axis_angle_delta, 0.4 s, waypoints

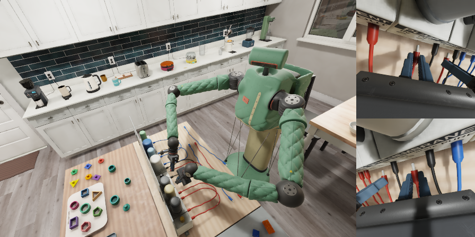R 856 -23 57, 35 37 -86, -3 -91 -40, 13. L 861 86 61, 33 -39 -86, -2 -92 40, 14. Base. Camera 1054 684 1120, -31 -72 -62, -88 47 -10

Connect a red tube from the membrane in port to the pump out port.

right position: 1.5 0.0 0.0; rotation: 0.24 0.80 0.56 0.9; gripper: 0.0
left position: 1.6 0.0 0.0; rotation: -0.13 -0.91 0.39 2.0; gripper: 0.0
base: 0.0 0.0 0.0
